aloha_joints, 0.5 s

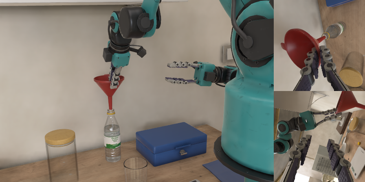R joints 9 75 154 98 95 -3, 630 -19 362, 7 99 13, 8 13 -99, 40. L joints 0 42 139 2 58 -91, 718 174 331, 53 -3 -85, -85 -1 -53, 4. Torso joints 467. Camera -231 518 570, 88 -40 -26, -42 -91 -2
[0.007, 0.733, 2.433, 0.039, 1.007, -1.591, 0.04, 0.158, 1.316, 2.682, 1.706, 1.660, -0.061, 0.34, 0.467]

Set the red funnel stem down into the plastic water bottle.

[0.006, 0.751, 2.453, 0.038, 1.007, -1.590, 0.00, 0.158, 1.316, 2.682, 1.706, 1.660, -0.061, 0.34, 0.467]
